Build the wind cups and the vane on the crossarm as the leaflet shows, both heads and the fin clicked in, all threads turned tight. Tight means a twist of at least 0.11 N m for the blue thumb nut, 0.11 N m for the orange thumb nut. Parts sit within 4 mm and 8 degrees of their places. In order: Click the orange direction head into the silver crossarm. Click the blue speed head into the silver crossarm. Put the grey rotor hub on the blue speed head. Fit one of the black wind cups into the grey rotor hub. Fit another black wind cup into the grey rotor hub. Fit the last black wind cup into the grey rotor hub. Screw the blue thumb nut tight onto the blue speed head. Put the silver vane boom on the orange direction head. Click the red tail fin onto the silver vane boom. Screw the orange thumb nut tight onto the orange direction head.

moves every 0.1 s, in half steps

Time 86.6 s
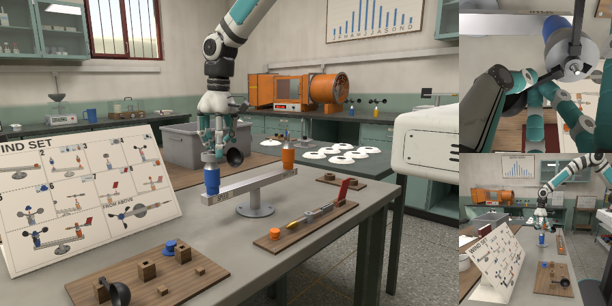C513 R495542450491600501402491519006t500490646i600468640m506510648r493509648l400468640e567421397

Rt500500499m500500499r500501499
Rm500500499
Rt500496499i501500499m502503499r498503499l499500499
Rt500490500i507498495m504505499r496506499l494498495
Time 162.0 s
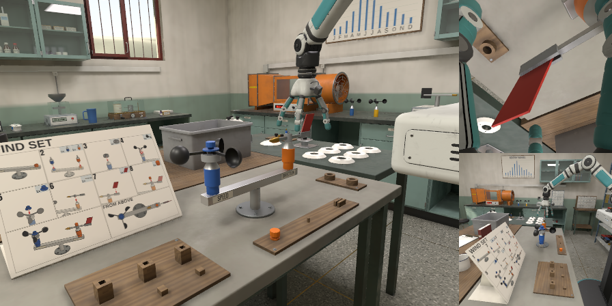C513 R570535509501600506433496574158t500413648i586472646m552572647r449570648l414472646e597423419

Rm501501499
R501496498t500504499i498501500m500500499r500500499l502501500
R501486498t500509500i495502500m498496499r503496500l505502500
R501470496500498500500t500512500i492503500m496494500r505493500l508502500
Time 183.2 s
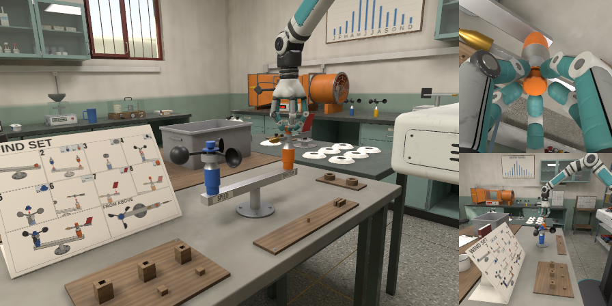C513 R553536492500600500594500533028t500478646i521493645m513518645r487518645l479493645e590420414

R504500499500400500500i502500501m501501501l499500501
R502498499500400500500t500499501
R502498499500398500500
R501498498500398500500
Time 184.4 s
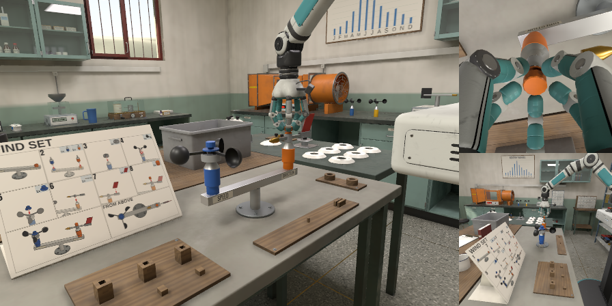C513 R552536492500600500407500538032t500476647i522493646m514519646r486519646l477493646e590420414

R504498499500398500500
R504498499500398500500
R502498499501398502500
R501498498500398500500
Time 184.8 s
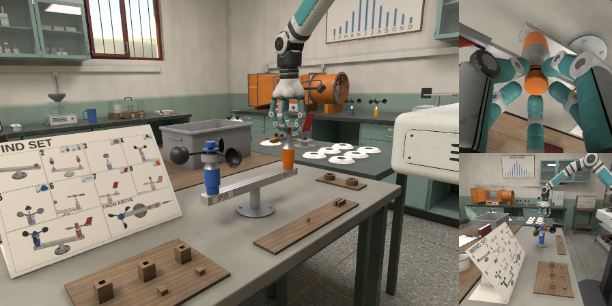C513 R553536492500600500408500462032t500476647i522493646m514519646r486519646l477493646e590420414

R501498498500400500500
R501498498500400500500
R502500499500398500500
R502498499500398500500
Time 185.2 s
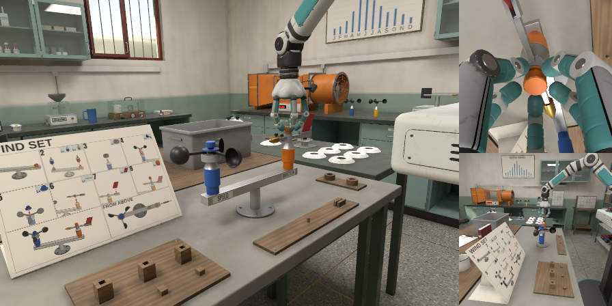C513 R553536492500600500460500408032t500476647i522493646m514519646r486519646l477493646e590420414

R502498499501400502500
R501498498501408502500t500503499i499500500m499499500r501499500l501500500
R503498497500446500500t500506499i496501500m498496500r503497500l504501500
R502498499502482499500
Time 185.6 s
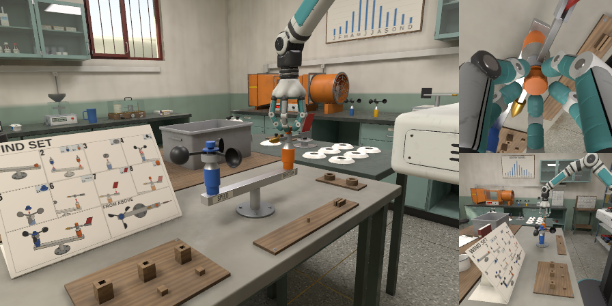C513 R553536492500600499521499402028t500479646i522493646m513518646r487519646l478493646e590420414

Rt500504500i496501500m497496500r503496500l504502500
Rt500503500i496501500m497497500r502496500l505502500
Rt500500499i499500499m499499499r500499499l501501499
Rt500506496i492503495m494492494r505493495l509503495
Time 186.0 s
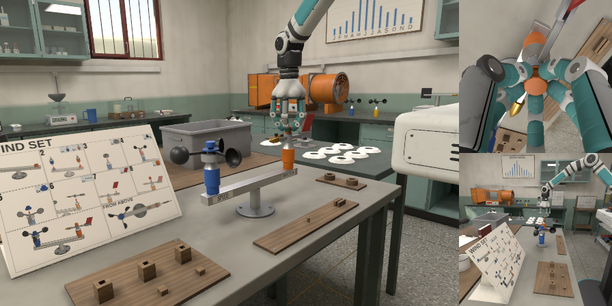C513 R553536492500600500522500403023t500481646i518494646m512516647r489516647l482494647e590420413

Rt500511494i485505491m490486490r509487491l515505491
R502498499500510500500t500510495i488504493m491488492r508489493l513504492
R502498499500548500500
R501498498500584500500t500508496i489504494
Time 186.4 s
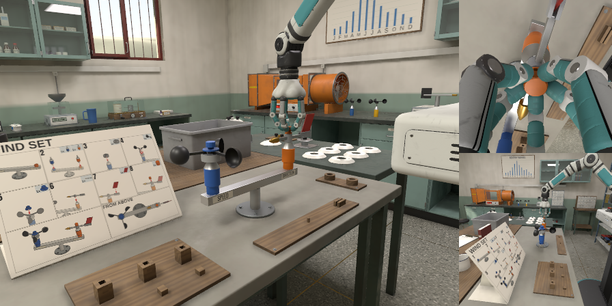C513 R553536492500600500498500400020t500483645i516494645m511514646r490515645l483495645e590420414

R501498498500598500500t500509496m491488492r508489493l513503493
R502498499501602502500t500511494i486505492m489487490r509487491l515503491
R502498499501602502500t500512493i485506491m488485489r510486490l517504490
R502500499500602500500t500513492i484506490m487484488r510485489l518504489
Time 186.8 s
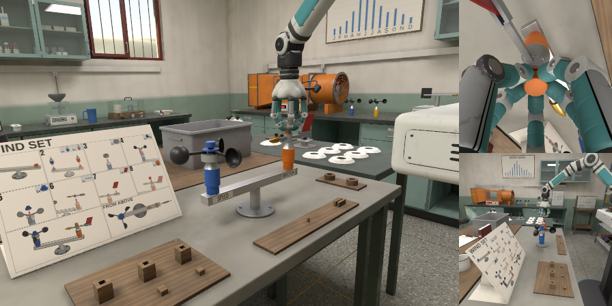C513 R553536492500600500429500430019t500483645i516495645m511514646r490515645l483495645e590420413

R502500499498602501500t500513493
R501500498498602501500
R501500498500602500500
R502500499500600500500
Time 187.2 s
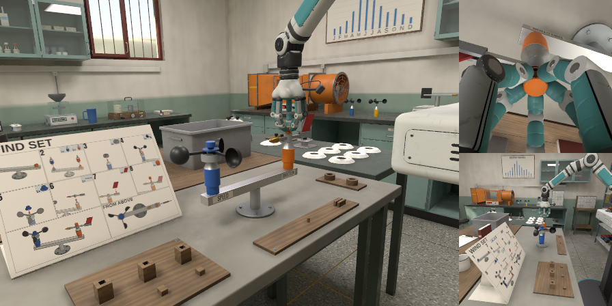C513 R553536492500600500400500500019t500483645i516495645m511514645r490514645l483495645e590420414

R502500499500600500500
R502502499500602500500
R501502498500602500500
R502502499500602500500
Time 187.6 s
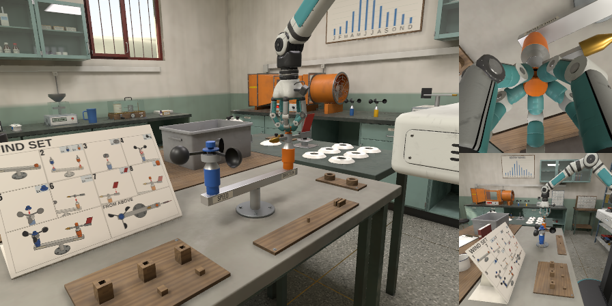C513 R553536492500600500429500570019t500483645i516495645m511514645r490514645l483495645e590420414

R502502499501602502500
R501502498501602502500
R501502498500602500500
R502502499500600500500
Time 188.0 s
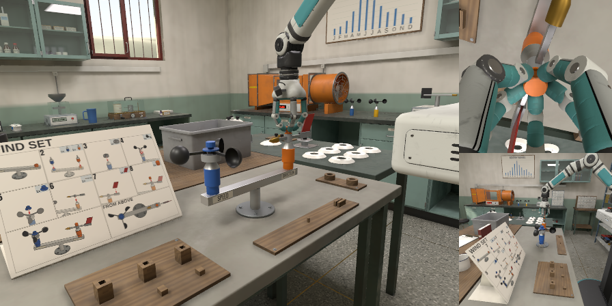C513 R553536492500600500498500600019t500483645i516495645m511514645r490514645l483495645e590420414

R501502498500600500500i485506491r511486490l518503489
R503502497500602500500
R503502497500602500500
R501502498500602500500
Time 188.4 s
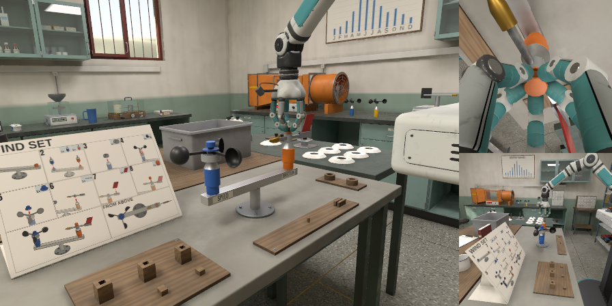C513 R553536492500600500569500573019t500483645i516495645m511514645r490514645l483495645e590420414

R501502498500602500500
R503502497501602502500
R503502497501600502500
R501502498498600501500
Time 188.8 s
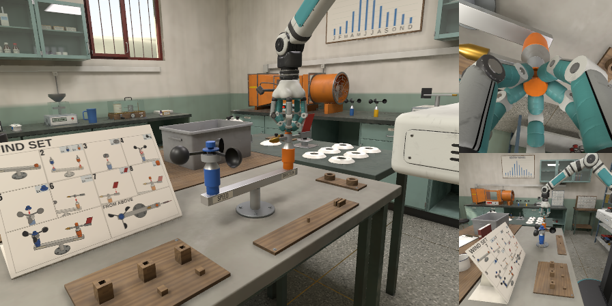C513 R553536492500600500600500504019t500483645i516495645m511514645r490514645l483495645e590420414

R501502498498602501500
R501502498500602500500
R501502498500602500500
R501502498500588500500
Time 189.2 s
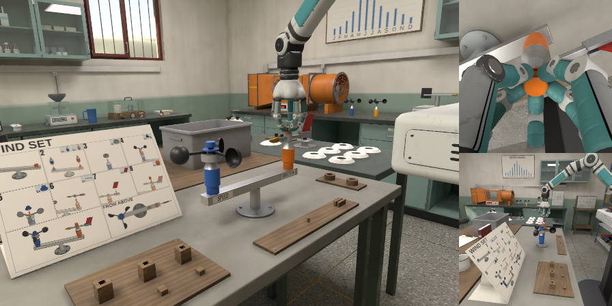C513 R553536492500600500575500434019t500483645i516495645m511514645r490514645l483495645e590420414

R501502498500550500500
hold
Rt500514492m487485488l518502490
hold
R501500498t500509495i490504495m491490493r507491494l512502494
R501498498t500502499i498501499m498497499r502498499l503501499
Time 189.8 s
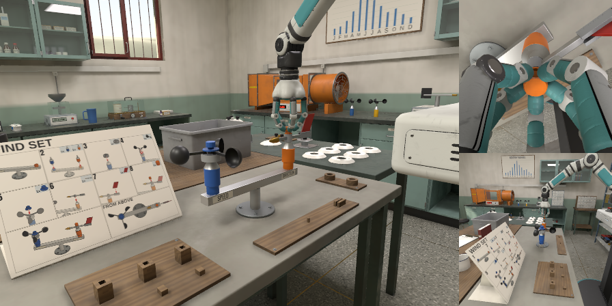C513 R553536492500600500565500424019t500483645i517495645m511514646r490515645l483494645e590420414

R501496498t500499500i501500500m501500500r500501500l500501500
Rl499500500
R501498498500488500500t500499499i500500499m500500499r500500499
R502498499500448500500i500500499m500501499r499500499l499499499
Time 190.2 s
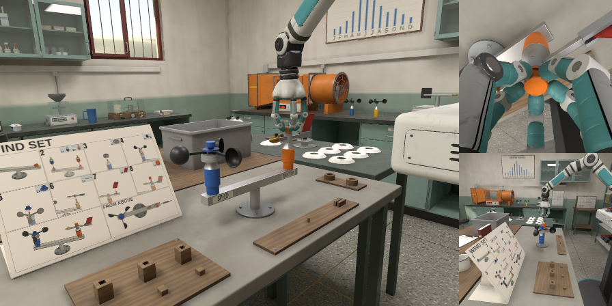C513 R553536492500600500572500430023t500480646i519494645m512516646r489516645l482494646e590420414

R502498499500410500500t500498499i502499499m501502499r499502499l498499499
R502498499500396500500t500498500r499502500
R501498498500396500500i501499500m501501500
R503498497500396500500i501500501m501501501r499501501l499500501
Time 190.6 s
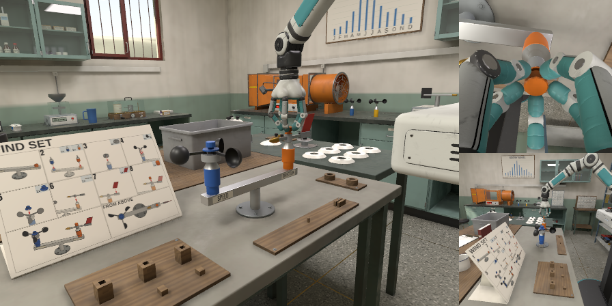C513 R552536492500600500600500491027t500479645i520493644m513517645r488517645l480493645e590420414

R504498499500394500500t500498501i502500501m501502501r499501501l498500501
R502496499500394500500i502500501r499501501
R502498499500396500500t500498501i502499501r499501501l498499501
R502498499500396500500r499501501
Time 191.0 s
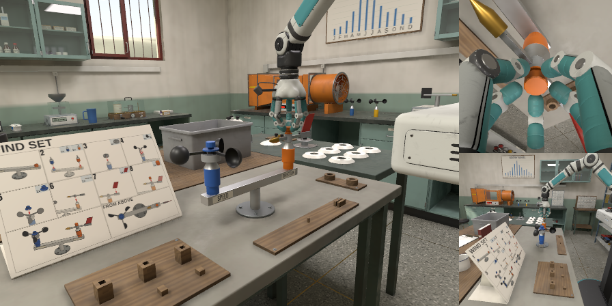C513 R553536492500600500569500573030t500477646i522493646m514519646r487519646l478493646e590420414

R502498499500394500500
R502498499500394500500
R501498498500396500500
R501498498500396500500
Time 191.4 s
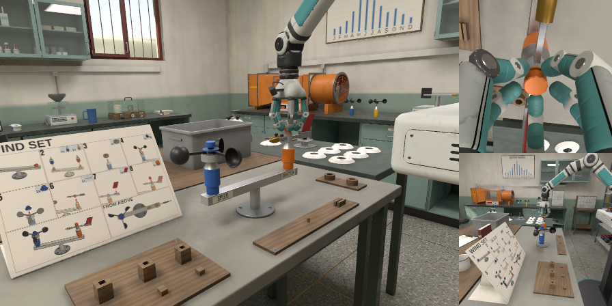C513 R553536492500600500506500600031t500476646i522493646m514519646r486519647l477493647e590420414

R502498499500408500500t500502500i499500500m499499500r501498500l502501500
R502498499500448500500t500504500i497501500m497497500r503496500l505502500
R502498499500484500500t500504500r503496500
Rt500504500i496501500m497497500r503496500l505502500
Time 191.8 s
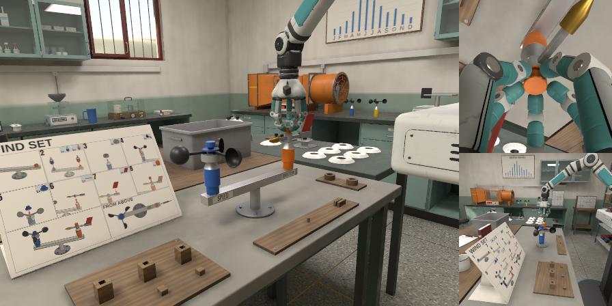C513 R553536492500600500463500593024t500480646i520493646m512516646r488516647l481494647e590420414

Rt500504501i496501501m498497501r502497500l504501500
Rt500499500i496501500m498497500r500499499l501500499
R501500498t500502499i499501499m499498499r502497498l503501498
Rt500508496i491503495m494492494r507490494l511504494
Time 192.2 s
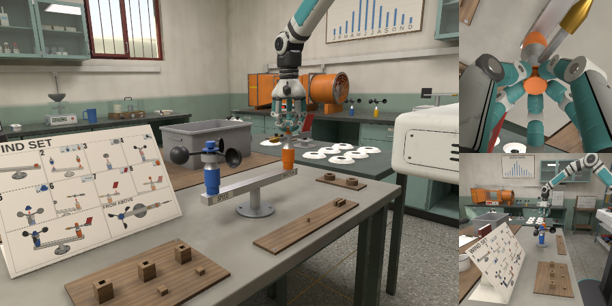C513 R553536492500600500463500593022t500481647i518494646m511515647r489515647l482494647e590420414

Rt500512494i487505492m491488491r511486491l516505491
Rr510486491
R501498498500514500500i488504493
R501500498500552500500
R501500498500586500500i488503493
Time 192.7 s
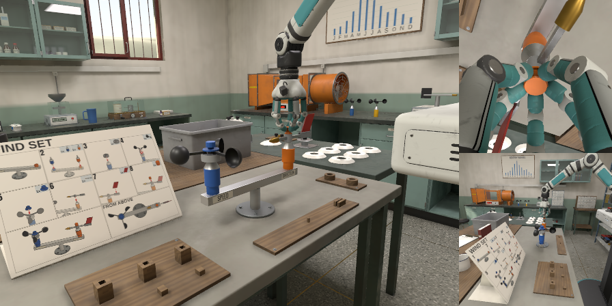C513 R553536492500600500480500598019t500482646i517495646m510514646r490514646l483495646e590420414

R501502498500600500500i487504492l515505492
R501502498501602502500t500513493i484505491m489486490r512484489l518506490
R501502498501604502500t500514492i482505489m488485488r513482487l520506488
R501504498500604500500
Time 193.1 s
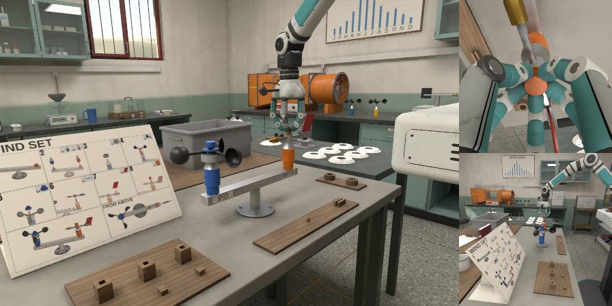C513 R553536492500600500554500584019t500482646i517494645m511514646r490514646l484495646e590420414

R501504498498602501500m487485488
R501502498498602501500
R501502498500602500500
R501502498500602500500i483507489r510482488l520503488
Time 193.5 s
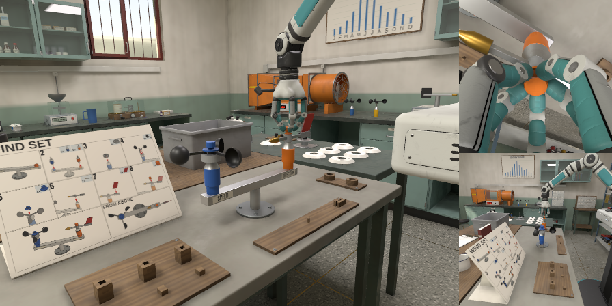C513 R553536492500600500598500522019t500483646i516492645m513512645r493515646l484498646e590420414

R501502498500572500500i484509489m483488488r508481488l520501488
R502502499500530500500i484511489r506480488l520498489
Ri485513489m481490488r505480489l520497489
hold
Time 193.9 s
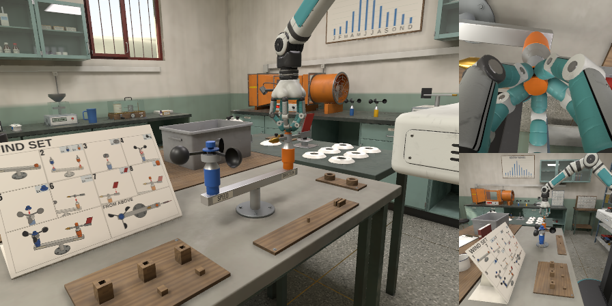C513 R552536492500600500599500489019t500483646i516491645m514512645r494515646l484498646e590420414

Rt500513493i485508490m485488489r507483490l518500490
Rt500506497i493505496m492495496r502491496l509499496
Rt500499500i500499500m500499500r501500500l500501500
Rm500501500r500501500l499500500
Ri501500500m500501500r499500500
Rt500499500r499500500l500499500
Rt500498500i502500500m500502500r498501500l499499500
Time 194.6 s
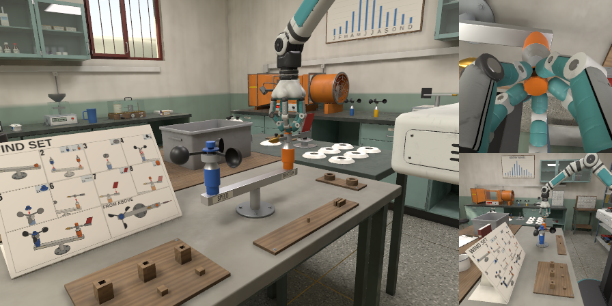C513 R552536492500600500599500489023t500481646i517490646m515513646r493517646l482498646e590420414

Rt500494500i506499500m502506500r495505500l494496500
Rt500494500i508500500m502508500r492505500l492494500
Rt500496500i506501501m501506501r493503500l494495500
Ri503502501m499503501l497497501
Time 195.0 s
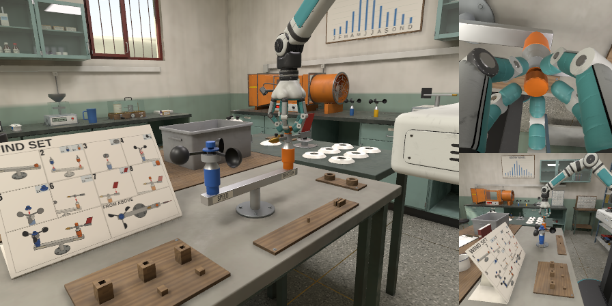C513 R552537492500600500599500489035t500475646i524490646m517520646r486521646l476493646e590420414

R502488499
R502474499t500498500i501501500m500501500l499499500
R501446498t500495500i504499500m502504500r497503500l496498500
R503418497t500492500i507498500m505507500r495506500l493497500
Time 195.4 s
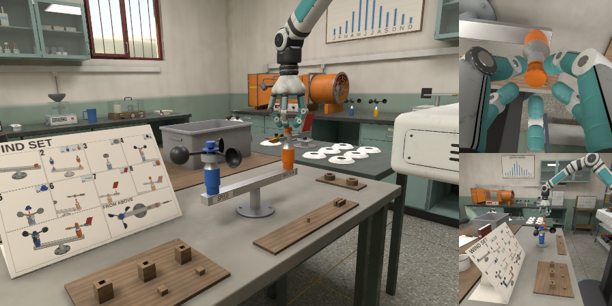C513 R552531492500600500599500489038t500472646i526491646m516522646r484522646l474492646e591418412

R510404491505500503500t500490500i510497500m506509500r493509500l490497500
R521404479509502503500t500492500
R536424460516500506500
R552452443524500510500
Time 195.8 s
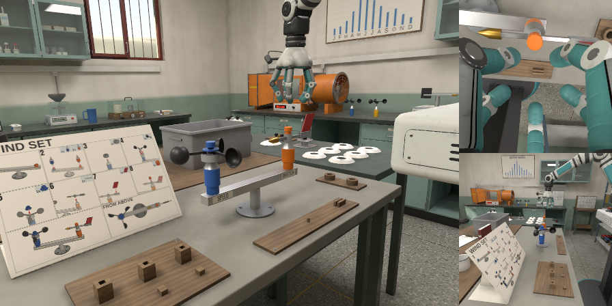C513 R557512488497600507599504489059t500462646i535488646m522530647r478530646l465489646e598408398

R561476431531500512500
R565492426533500511500
R566502428533500511500
R563504431531500512500
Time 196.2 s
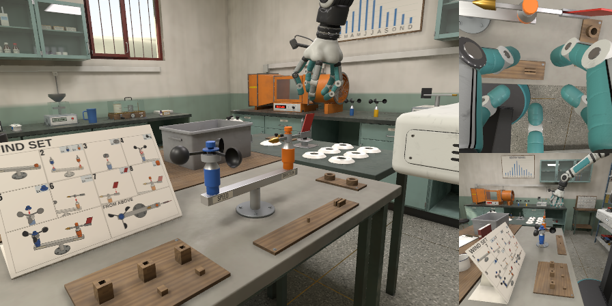C513 R570509473488594532598515491060t500462646i536488646m522530647r478531646l464489646e611398372

R552504443524500510500
R535502462514500506500
R518502482507500502500
R506502494
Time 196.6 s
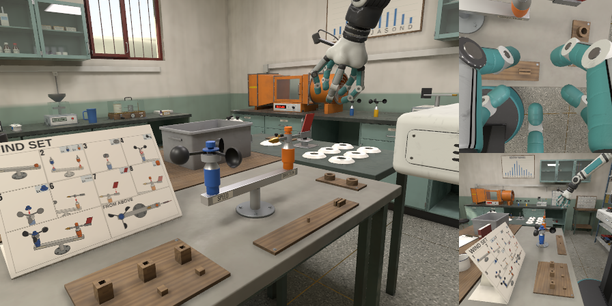C513 R578509464483588544597522494060t500462646i536488646m522530647r477531646l464489646e616397358

hold
hold
hold
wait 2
R502500501
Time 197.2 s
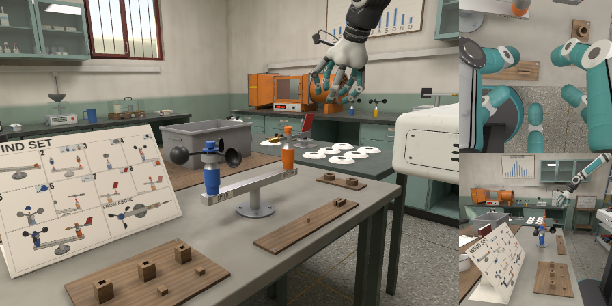C513 R578509464483588544598521494060t500462646i536488646m522530647r477531646l464489646e616397358

hold
hold
hold
hold
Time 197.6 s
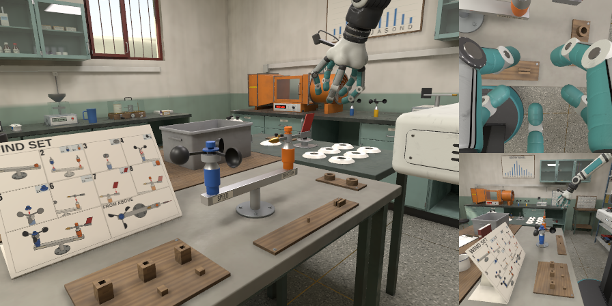C513 R578509464483588544598521494060t500462646i536488646m522530647r477531646l464489646e616397358

hold
hold
hold
hold
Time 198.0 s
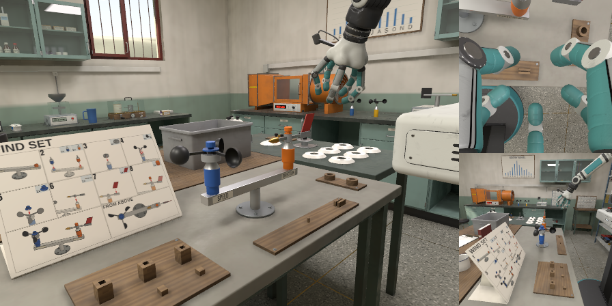C513 R578509464483588544598521494060t500462646i536488646m522530647r477531646l464489646e616397358

done
